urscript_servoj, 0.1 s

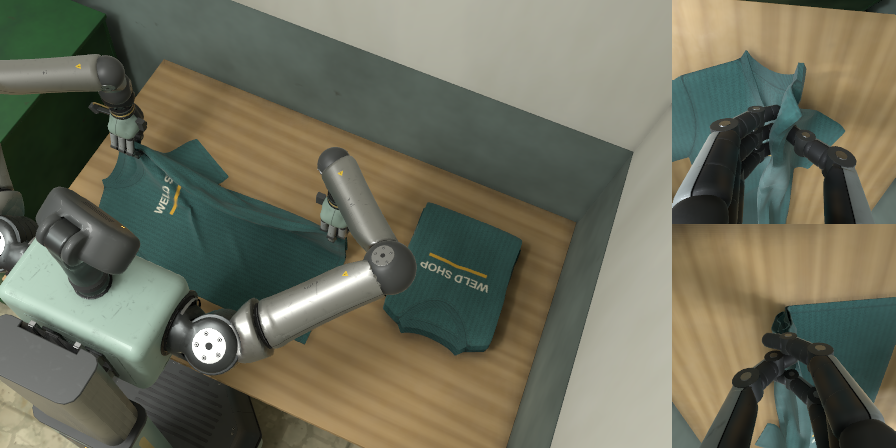R joints 120 48 -123 107 -75 16 -35, 515 -300 136, 0 -1 -100, -100 0 0, 0, tips 0 7 141, 23 -13 139, 0 20 152, -23 -12 140. L joints 119 46 -122 108 -74 16 -31, 513 272 135, 0 0 -100, 100 0 0, 4, tips 0 8 142, 23 -11 145, 0 -13 145, -23 -11 145. Torso joints 679. Base. Camera -246 -539 1671, 45 14 -88, 41 -91 6
servoj([2.1026, 0.8377, -2.1541, 1.8601, -1.3150, 0.2713, -0.6177]) # right
rq_move(255) # right
set_thumb([0.000, 0.007, 0.141]) # right
set_index([0.023, -0.013, 0.139]) # right
set_middle([0.000, 0.020, 0.152]) # right
set_ring([-0.023, -0.012, 0.140]) # right
servoj([2.0808, 0.7994, -2.1211, 1.8826, -1.2977, 0.2776, -0.5492]) # left
rq_move(247) # left
set_thumb([0.000, 0.008, 0.142]) # left
set_index([0.023, -0.011, 0.145]) # left
set_middle([0.000, -0.013, 0.145]) # left
set_ring([-0.023, -0.011, 0.145]) # left
set_torso([0.679])
set_base([0.000, 0.000, 0.0000])

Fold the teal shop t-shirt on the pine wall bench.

servoj([2.1250, 0.8551, -2.1434, 1.8945, -1.3373, 0.2815, -0.6039]) # right
set_thumb([0.000, 0.024, 0.127]) # right
set_middle([0.000, -0.015, 0.137]) # right
servoj([2.0994, 0.8176, -2.1109, 1.9161, -1.3173, 0.2860, -0.5357]) # left
rq_move(255) # left
set_thumb([0.000, 0.003, 0.140]) # left
set_index([0.023, -0.009, 0.144]) # left
set_middle([0.000, -0.009, 0.144]) # left
set_ring([-0.023, -0.008, 0.144]) # left
set_base([0.000, 0.000, -0.0004])
